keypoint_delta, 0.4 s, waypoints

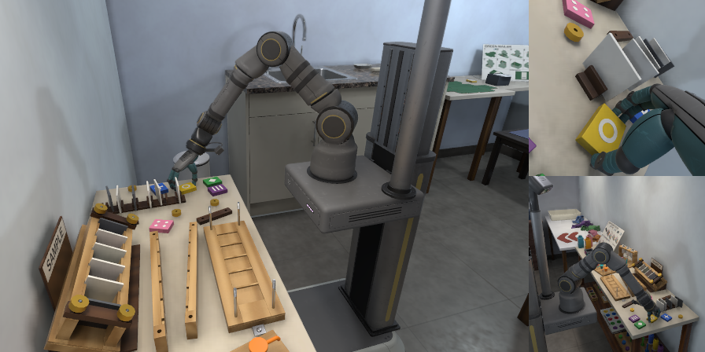R -251 526 987, -1 100 1, -81 0 -59, 47, tips 12 10 104, 20 70 105, 6 70 105. Base. Camera 540, 0 44 90, 100 -1 0

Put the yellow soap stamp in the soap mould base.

R500490501489501489512501507t500518497i499492499m500492499 B500500500
